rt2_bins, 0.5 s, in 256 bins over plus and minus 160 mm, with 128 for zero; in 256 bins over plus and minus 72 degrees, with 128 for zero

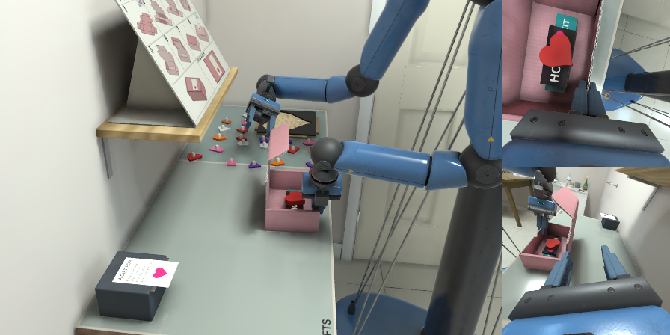R 492 -183 167, 8 96 -25, 92 3 40, 56. L 326 53 45, 0 -42 -91, -100 1 -1, 7. Base. Camera 443 1093 704, 5 -88 -47, -100 -6 1

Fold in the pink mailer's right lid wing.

0 142 151 107 116 166 119 104 128 128 128 128 128 128 255 128 128 128
